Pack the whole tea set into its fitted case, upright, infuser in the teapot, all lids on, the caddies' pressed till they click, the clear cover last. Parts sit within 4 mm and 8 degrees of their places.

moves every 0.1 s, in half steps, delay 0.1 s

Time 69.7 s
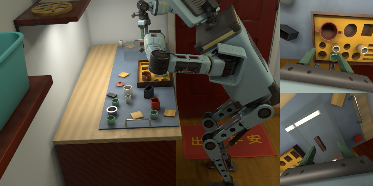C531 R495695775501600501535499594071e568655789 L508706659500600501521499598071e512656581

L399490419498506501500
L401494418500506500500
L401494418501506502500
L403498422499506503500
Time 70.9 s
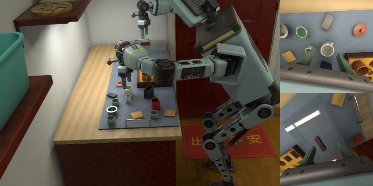C531 R495695775501600501535498594071e568655789 L467707625500600500529500596071e516660565

hold
L500510504500498500500
L501520506500496500500
L503532505
L502538503500498500500
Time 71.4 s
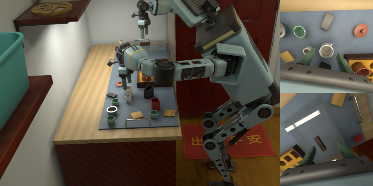C531 R495695775501600501535498594071e568655789 L467710626500600500528500596071e516661566

L500538500
L500530500
L500520500
L500514500
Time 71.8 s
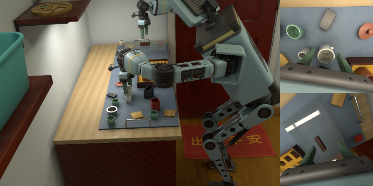C531 R495695775501600501535498594071e568655789 L467717627500600500527500596071e515665565

hold
L500502500
hold
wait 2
L500500500500500500460
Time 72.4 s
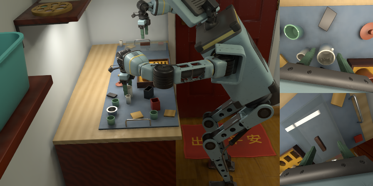C531 R495695775501600501535498594071e568655789 L467719627500600500527500596071e515666565

L500500500500500500460
L500500500500500500460
L500500500500500500460
L500500500500500500490
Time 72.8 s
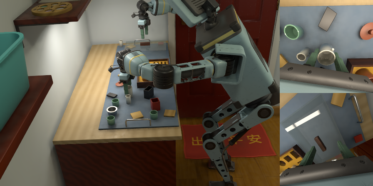C531 R495695775501600501535498594071e568655789 L467719627500600500527500596049e515666565

L500500500500500500490
L500500500500500500490
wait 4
L500486500
L501470502
L503446510500504500500e499472507
L508428518500510500500e496462518
L521418546500522500500e494460531
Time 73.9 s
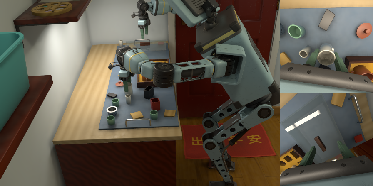C531 R495695775501600501535498594071e568655789 L468713627500600500528500596049e515663566

L533422575500536500500e491458549
L544446599500546500500
L550466609500552500500
L552476613500556500500
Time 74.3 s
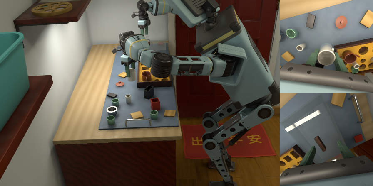C531 R495695775501600501535498594071e568655789 L474698642500600500550500586049e513655575

L553480615500556500500e490486588
L552484617500556500500e496484592
L550494614500554500500e501490591
L545526601502548499500e500512581
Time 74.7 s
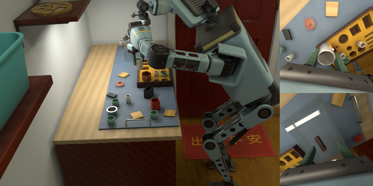C531 R495695775501600501535498594071e568655789 L486693666500600500581500558049e511652594

L537558582502540499500e499530563
L521572550500524500500e497538536
L509568520501510502500e493532513
L502548503
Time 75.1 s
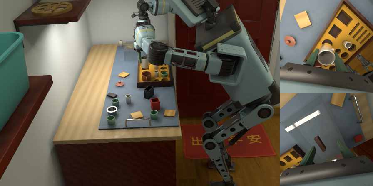C531 R495695775501600501535498594071e568655789 L494703684500600500595500533049e511657609

L499528498
hold
hold
L500498500
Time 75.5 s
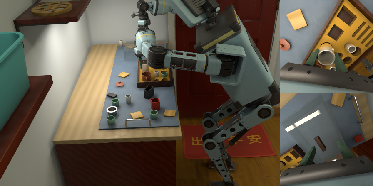C531 R495695775501600501535498594071e568655789 L494710685500600501595500532049e510660608

hold
L500500500
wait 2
L502502499
L502506499499502498500
L500510500
L500510500
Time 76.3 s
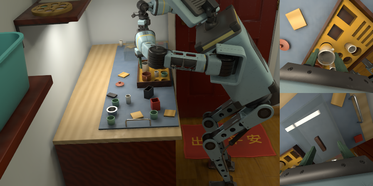C531 R495695775501600501535498594071e568655789 L494711684500600501595500531049e510661608

L500510500
L500512500
L500512500
L500510500
